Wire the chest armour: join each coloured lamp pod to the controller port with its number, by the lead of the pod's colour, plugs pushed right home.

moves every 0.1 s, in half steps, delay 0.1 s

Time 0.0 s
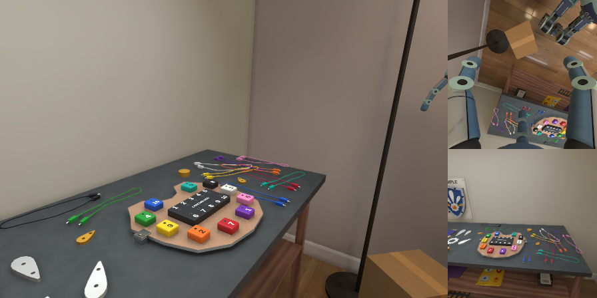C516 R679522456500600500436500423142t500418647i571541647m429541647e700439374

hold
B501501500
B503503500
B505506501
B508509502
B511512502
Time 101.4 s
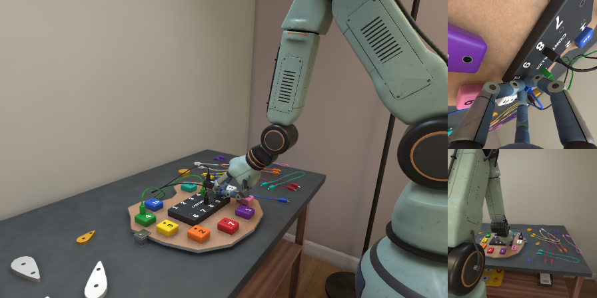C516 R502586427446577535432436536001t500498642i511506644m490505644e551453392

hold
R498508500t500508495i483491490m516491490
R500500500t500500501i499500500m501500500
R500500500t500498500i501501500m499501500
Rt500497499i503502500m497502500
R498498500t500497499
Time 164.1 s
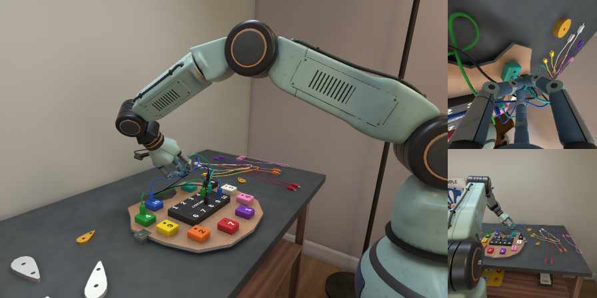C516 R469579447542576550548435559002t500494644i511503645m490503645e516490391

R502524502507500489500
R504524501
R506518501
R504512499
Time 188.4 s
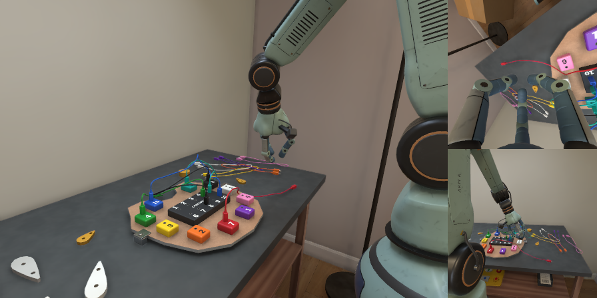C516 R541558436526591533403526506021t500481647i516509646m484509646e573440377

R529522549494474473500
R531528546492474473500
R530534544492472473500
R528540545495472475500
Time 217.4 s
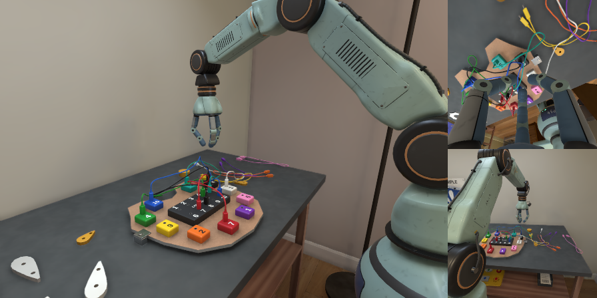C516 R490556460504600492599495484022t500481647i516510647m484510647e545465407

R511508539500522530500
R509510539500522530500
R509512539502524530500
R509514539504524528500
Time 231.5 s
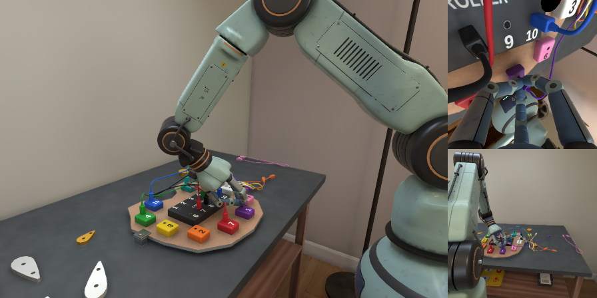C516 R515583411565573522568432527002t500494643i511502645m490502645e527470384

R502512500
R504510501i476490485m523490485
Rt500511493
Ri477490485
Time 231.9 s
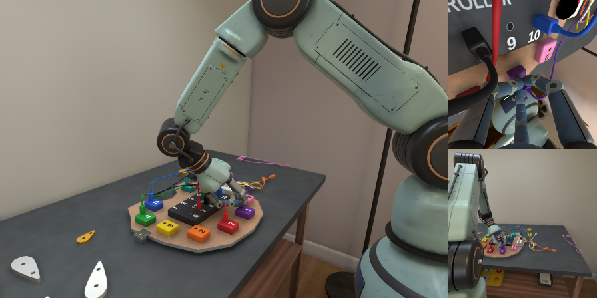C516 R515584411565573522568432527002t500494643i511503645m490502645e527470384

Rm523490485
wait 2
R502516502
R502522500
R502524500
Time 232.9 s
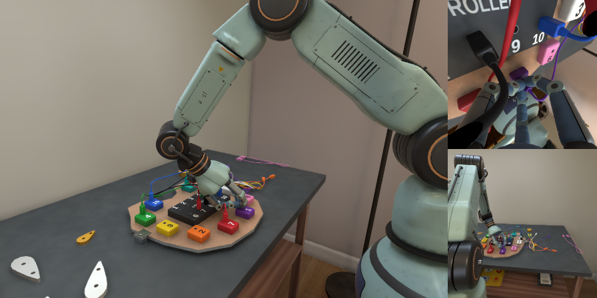C516 R514585411565573522567431527001t500498642i511505645m490505645e526472385

hold
hold
R502508502t500507495i476487484m524487484
R502500502t500498500i487493493m512493493
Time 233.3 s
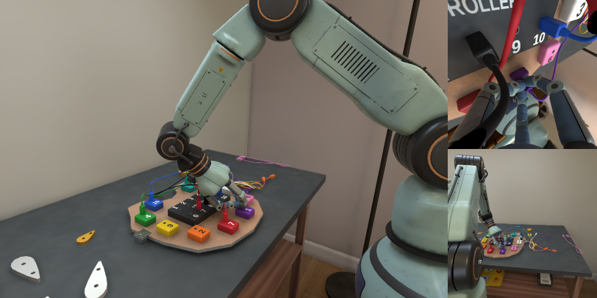C516 R514585411565573522567431527001t500498641i511505645m490505645e526472385

Rt500487504i501502500m499502500
R502504500t500485504i506505501m494506501
R502500500t500486504i506506501m494507501
R500494500t500486504i505505501m494506501
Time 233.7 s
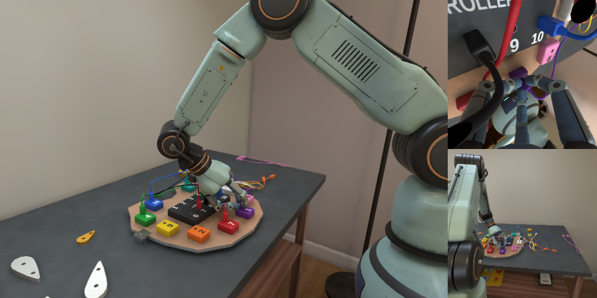C516 R515585411565573522568432527014t500489643i515508646m485508646e527471385

R487476496501498506500t500486505i502502501m498502501
R474454489504496514500t500487504m500499500
R466430484505494520500t500495502i499499500
R461416483507492523500t500504499
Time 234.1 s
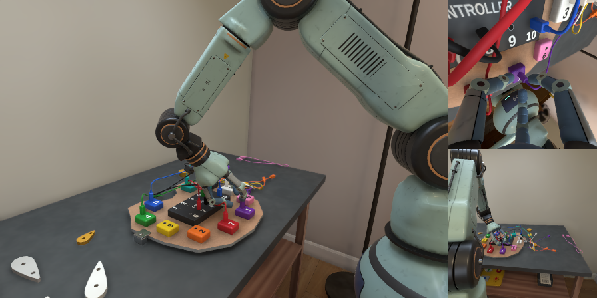C516 R510576409557578525573438528027t500474648i517510647m483510646e533463381

R466422486514496526500t500506499
R471438494520500528500t500505499
R476448503522504529500
R480456515520506528500
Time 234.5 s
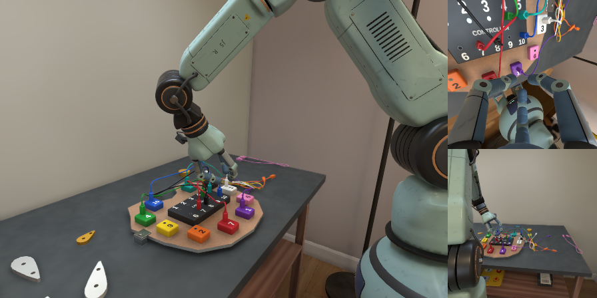C516 R503561408540584536584451521022t500481647i516509646m483509646e544453376

R484466528520510528500
R487476540520514526500
R490484548522518525500
R493492551522518525500
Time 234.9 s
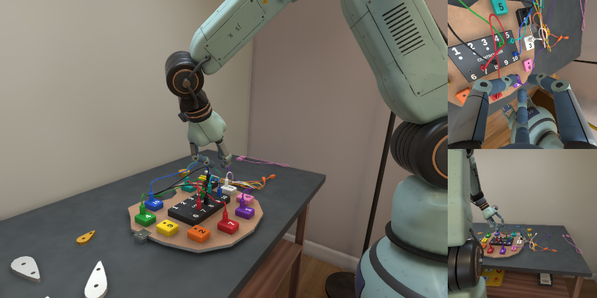C516 R500556415528585545593464509022t500481647i516509646m483509646e549450376

R495496553520518526500
R495496553520518526500
R495496553518520526500
R495498551518518526500
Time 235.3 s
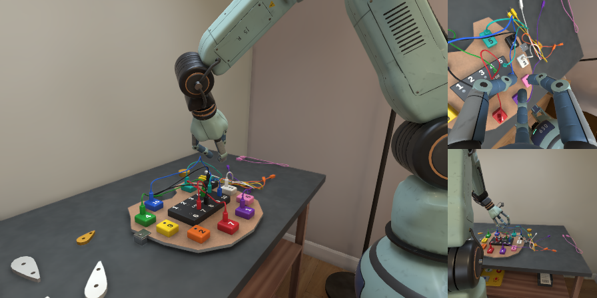C516 R498555428518582555598485489022t500481647i516509646m483509646e552448378

R495500553516518526500
R495500553516518528500
R493500553514518530500
R495502551512518531500
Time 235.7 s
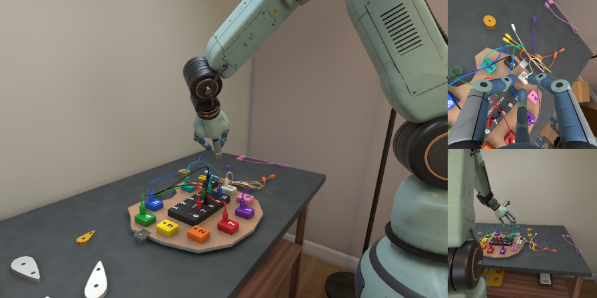C516 R496555440509578562596508475022t500481647i516509646m483509646e553449380

R495500553512518529500
R493500555512516531500
R493500555510516531500
R495500555508516531500
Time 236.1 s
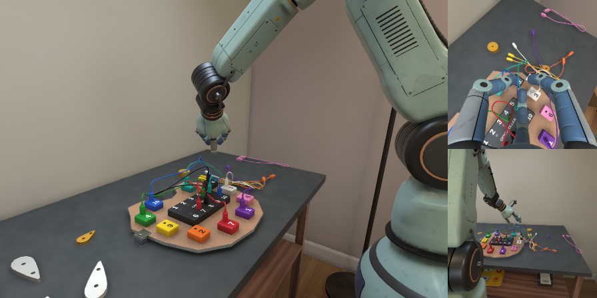C516 R495555450502574567589529466022t500481647i516509646m483509646e553449382

R495500555506516531500
R494504557505516534500
R494510561503518534500
R494518561500518532500
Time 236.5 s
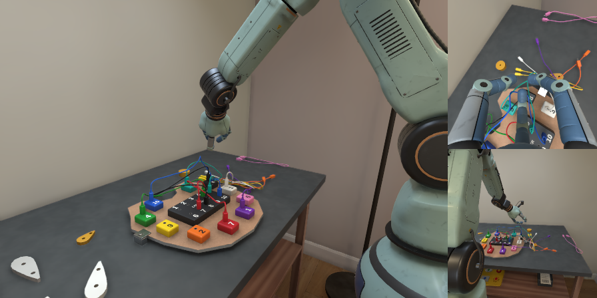C516 R493556464492571570572553455022t500481647i516509646m483509646e552451388

R492530562496518533500
R494544559494516531500
R494558557492516529500
R495570555488518530500
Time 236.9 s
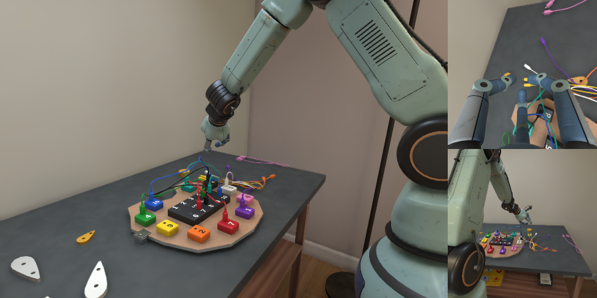C516 R492563476485570569555564446022t500481647i516509646m483509646e549455394

R493578553484518530500
R493582551483516526500
R494574543487512520500
R492558533490510514500
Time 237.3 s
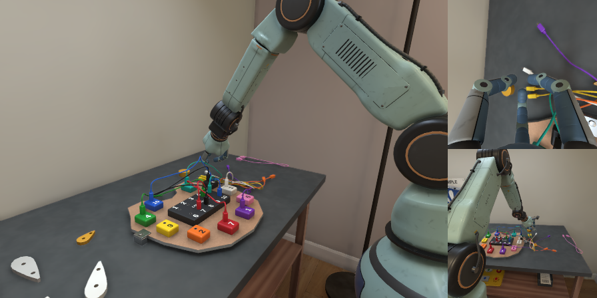C516 R490582488479575563532566432022t500481647i516509646m483509646e542468408

R493540521
R494524513498502502500
R497510506
hold
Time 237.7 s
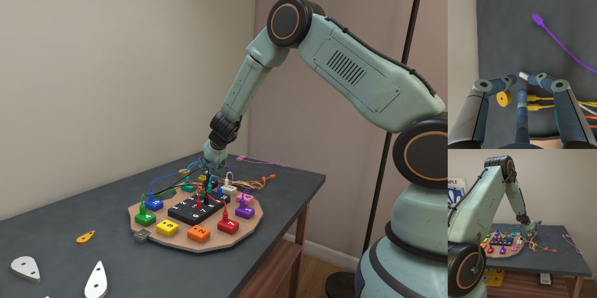C516 R489588491478576562528565430022t500481647i516509646m483509646e540473411

hold
hold
hold
R496512515500498500500
R492524527500494502500
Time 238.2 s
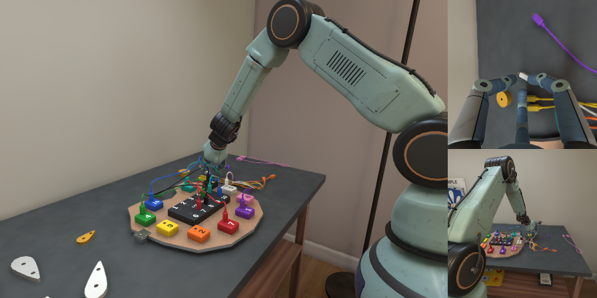C516 R489588491478576562528565430022t500481647i516509646m483509646e540474412

R491528525
R496524513
R498516502500500500500
R500508500
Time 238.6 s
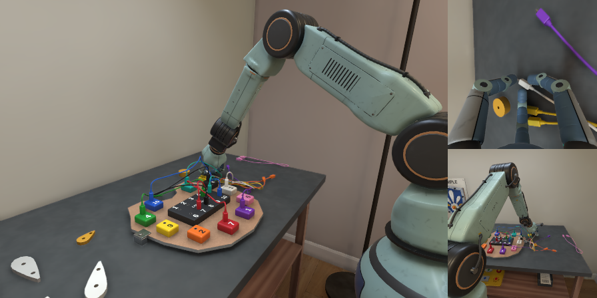C516 R487594496476576561529565430022t500481647i516509646m483509646e539479416

hold
R498502500m500502501
Ri500501501
Rm499502501
hold
Rm499503501
Rt500505500i496499501m504499501
R500504500i495498500m504498500
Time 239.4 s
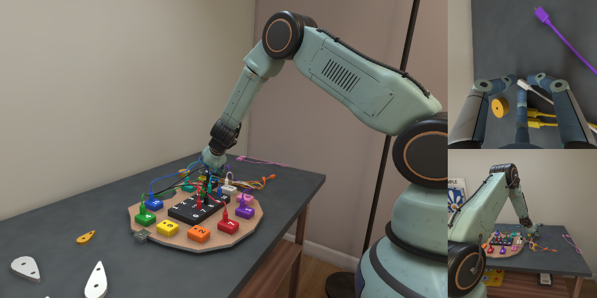C516 R487594496476576561529565430020t500481647i516508647m484509646e538479416

R500506500t500506500i495498500m505498500
R500508502t500506500i495498500m505498500
R500510502t500507496i490496495m510496495
R498510502t500514491i480491486m520491487
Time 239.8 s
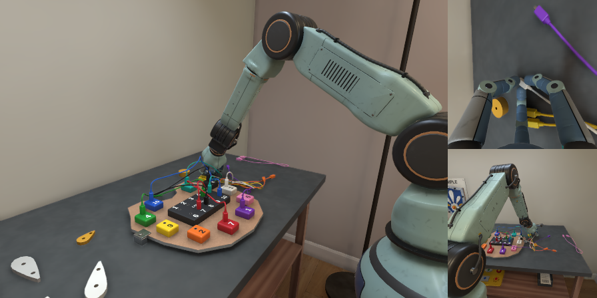C516 R487595495476576561529566430008t500489647i512504647m488504647e538480416

R498510502t500514491i478491485m522491485
R500508500t500510494i482494489m519494489
R500506500t500516490i475490482m526490481
R500496500t500518488i472488478m529488478
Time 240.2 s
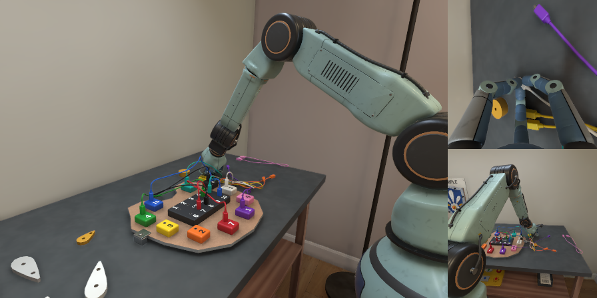C516 R487596496476575561529566431004t500491644i510502645m489502645e538480416

R500480500t500519488i471488478m529488477
R500458500i471488478m530488477
R500444500i470488477m531488476
R502452500t500516489
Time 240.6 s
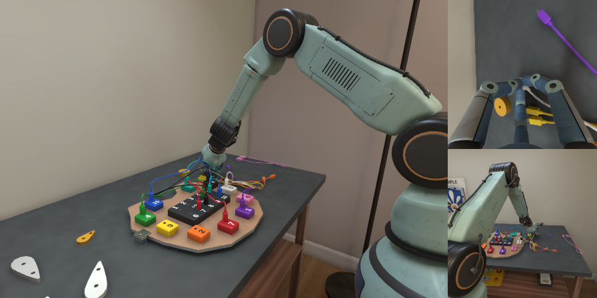C516 R487591496476576561529566430002t500494643i510501644m489502645e539477415

R500466500i471489477
R500482500t500515490
Ri471489478m530489477
hold
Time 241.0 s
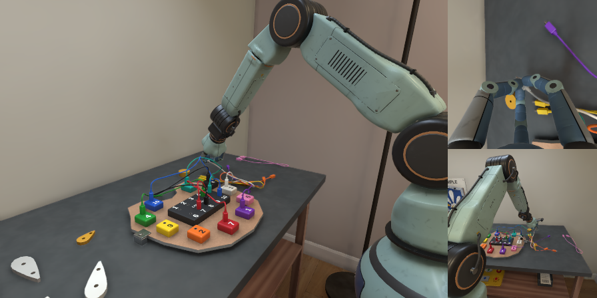C516 R487583496476576561529565430002t500494643i510502644m489502645e542473412

Rm531489476
R502498498500500498500
R515482488503498492500i470490477
R529464476508498485500
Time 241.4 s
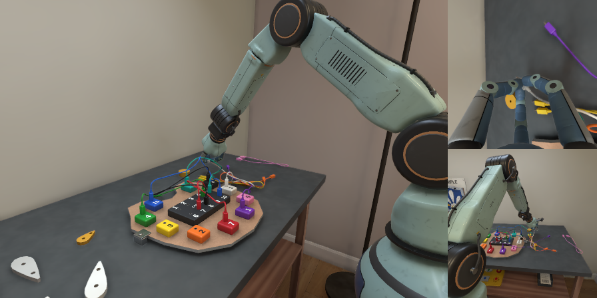C516 R487583495477576561530565430002t500494643i510502644m489502645e542472412

R540450464511496476500
R542444456512494470500
R537446448510492466500
R529454444507490465500m532490475
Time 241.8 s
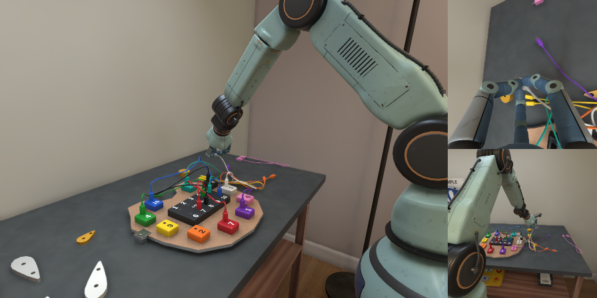C516 R495573489487574566542564436002t500494643i510502644m489502645e546463405

R520460443505490463500
R512462442503488463500
R508466440501488464500t500514491
R504470443497488466500
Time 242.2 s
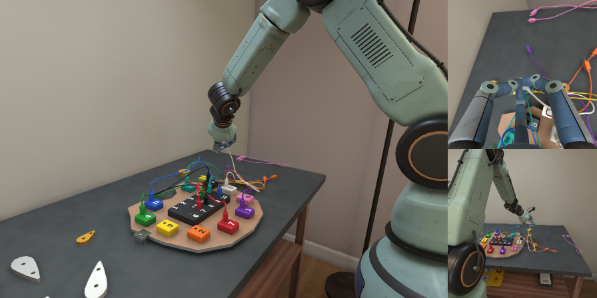C516 R501563475502573568565551444002t500494643i510502644m489502645e549455393

R500472443495488466500i469490477
R496476444493488465500
R492480443491486465500
R490484443489486467500m533490474
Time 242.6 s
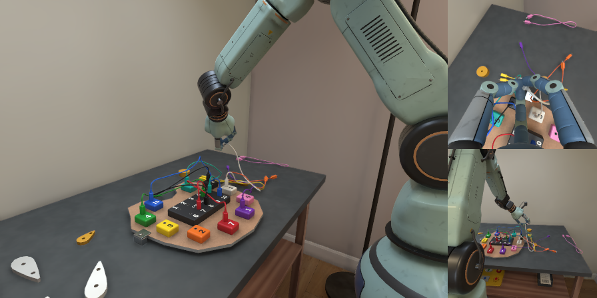C516 R501557462514573567581530450002t500494643i510502644m489502645e549453388

R487486445488488469500
R483488448484488470500t500513491
R481492450482486470500t500513492m532490475
R479494448482486470500m533490475
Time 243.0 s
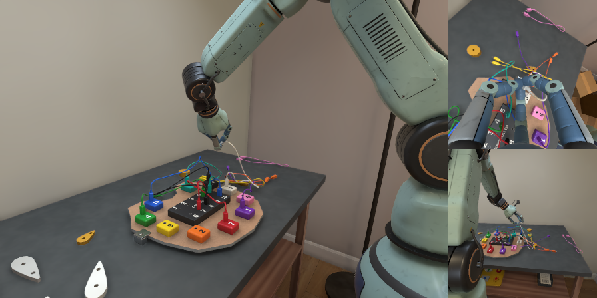C516 R499554452523575562589509456002t500494643i510502644m489502645e547453385

R477496449480488472500i469490476m533490474
R477498451478488473500
R477502453476486475500
R473506453474486475500
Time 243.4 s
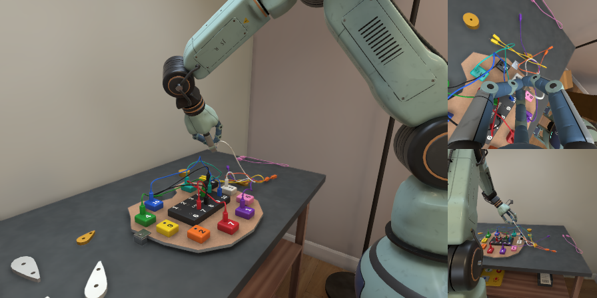C516 R494553439535578552592480467002t500494643i510502644m489502645e540457383

R472510455475488477500t500512492
R470514458475488479500
R470520460473488479500m533491474
R469526462471488480500
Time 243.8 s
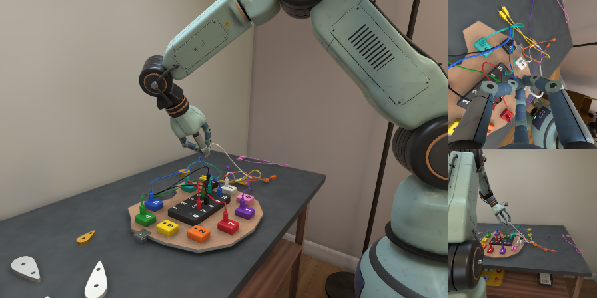C516 R489555430543580542590462479002t500494643i510502644m489502645e535462383

R469534466471488480500i468490476
R472542472473490479500i468490475m534490473
R477552479471492480500t500512493
R484560488471494482500m533490474
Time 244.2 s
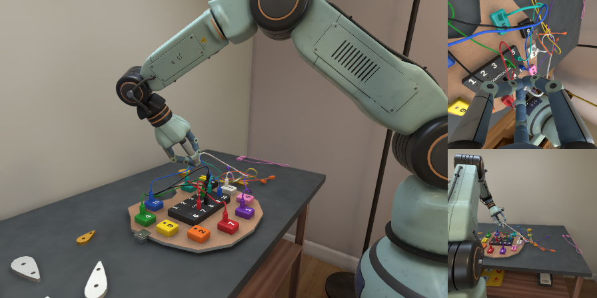C516 R482562422553580529584446497002t500494643i510502644m489502645e525473384

R493562495478496485500
R498558498488500489500m533491474
R500542498495500495500t500511493i469491476
R500528500497500496500t500518488i471487478m529487478
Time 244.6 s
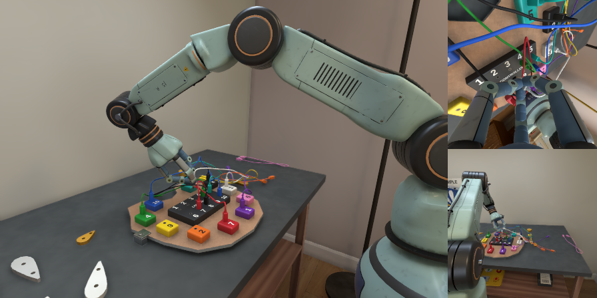C516 R480575420561577517577437508002t500493643i510502644m489502645e516487388

R500514500t500517488
Ri472487478
Rt500517489i472488479
Rt500516489
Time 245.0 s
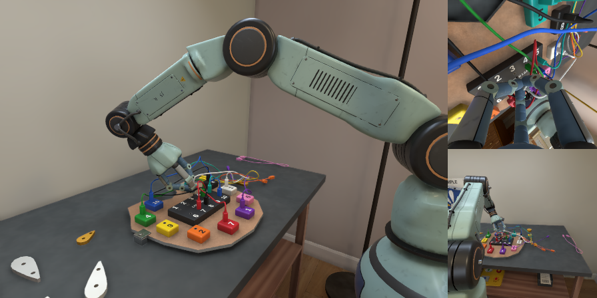C516 R481579420563576516576435509002t500494643i510501644m489502645e515490388

hold
hold
R502510502502500500500
R506520501
R508522499502500500500
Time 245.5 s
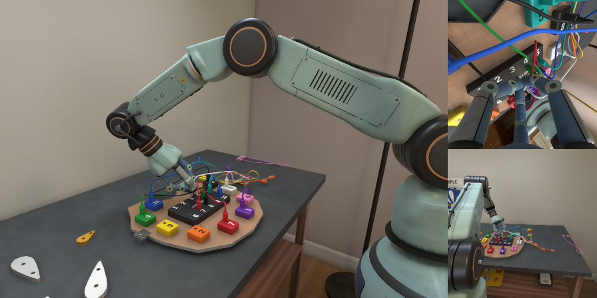C516 R481580420563576517576435509002t500494643i510502644m489501645e515490388

R506518497
R501514496
R498512498
R498512498t500516489
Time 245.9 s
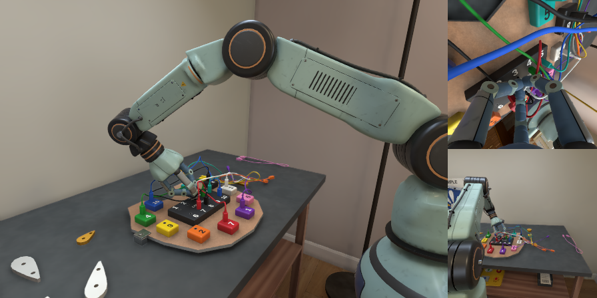C516 R482583420563576518576435508001t500495643i510502644m489502645e514491388

R500512500i472487478
R502512500
R502510502
hold
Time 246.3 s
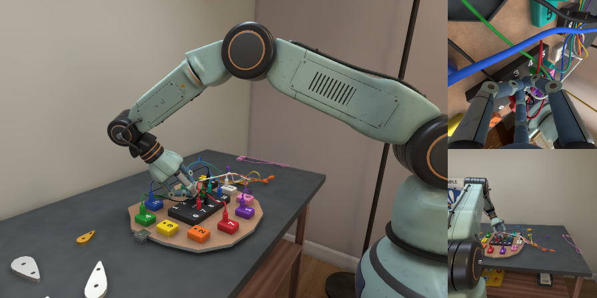C516 R482583420563576518576435508001t500495642i510502644m489502645e514492388

Rt500515490i472487479
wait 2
R502516500
R500522500
R500524500
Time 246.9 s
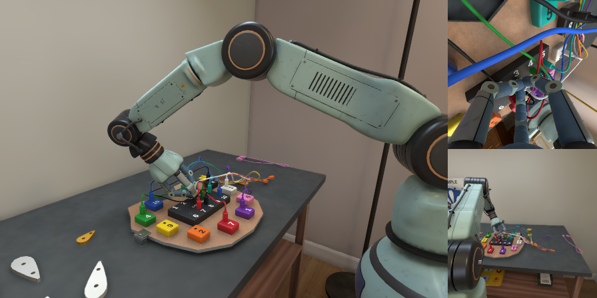C516 R482584420563576518576435508001t500495642i510502644m489502645e514492388

R500524502
R500518500m528487479
Rt500513491
R502518500i473486480
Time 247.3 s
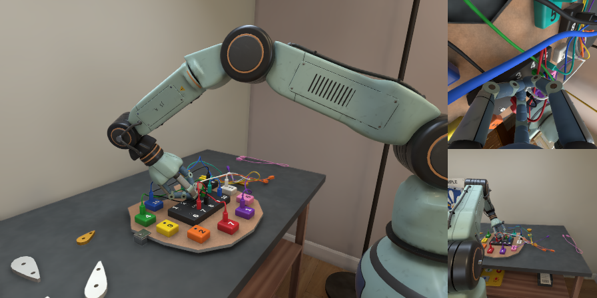C516 R481585420563576518576435508001t500497642i510504645m489504645e513493388

Rt500512492m528486480
Ri473486480
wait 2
R502508500t500509494i476488483m525488483
R502500500t500500499i487494492m514494492
R502500500t500489503i501503500m500502500
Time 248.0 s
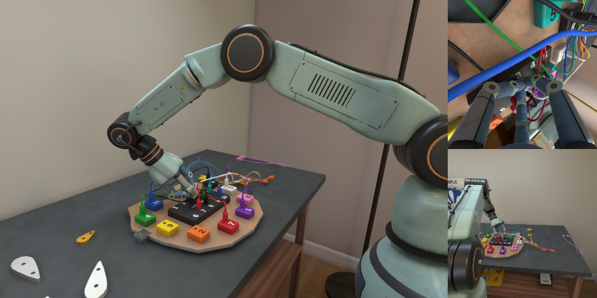C516 R482585420563576518576435508001t500496643i510503645m489504645e514493388

R500502500t500486504i506507502m495506502
R500500500t500487504i506507502m494507502
R498492500500500502500i506506501m494506501
R488472500501498506500t500491503i503502501
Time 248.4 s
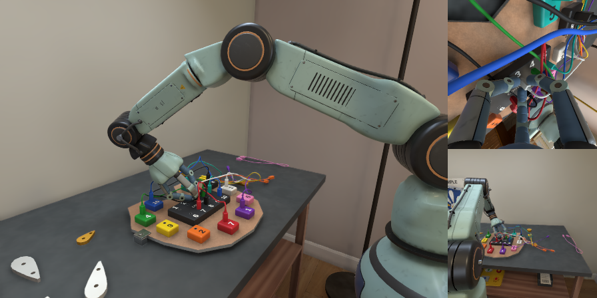C516 R482584420563576518576435508017t500486645i515509646m484509647e514492388

R478452499504498512500t500493502i501500500m498503500
R473428496506498517500t500499500i499499500m500501500
R473414496509496521500t500502499m501499500
R478418499512496527500m502498500
